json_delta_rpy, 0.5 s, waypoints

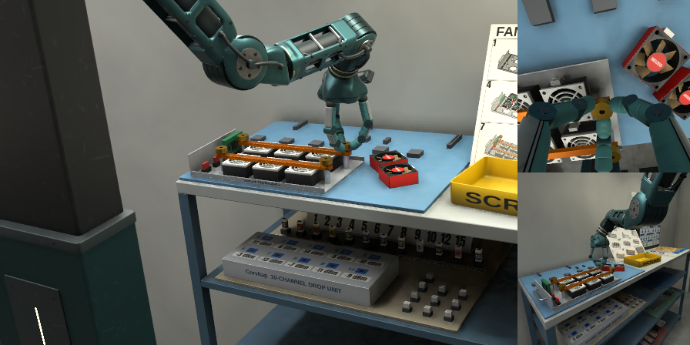R 546 -124 950, -2 0 -100, -63 -77 1, 19, tips 0 -20 152, 14 8 152, -14 8 152. Base. Camera -742 -813 1444, 76 54 -35, 54 -83 -11

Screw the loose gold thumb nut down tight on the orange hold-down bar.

{"arm": {"position": {"x": 1.0, "y": 2.4, "z": 0.5}, "rotation": {"roll": -0.4, "pitch": -0.7, "yaw": -53.2}, "grip": 0.03, "thumb": {"thumb_x": 0.0, "thumb_y": 11.7, "thumb_z": -5.1}, "index": {"index_x": -12.0, "index_y": -9.5, "index_z": -7.0}, "middle": {"middle_x": 13.6, "middle_y": -12.0, "middle_z": -9.0}}, "base": {"forward": -0.8, "left": 0.0, "turn_left": 0.0}}
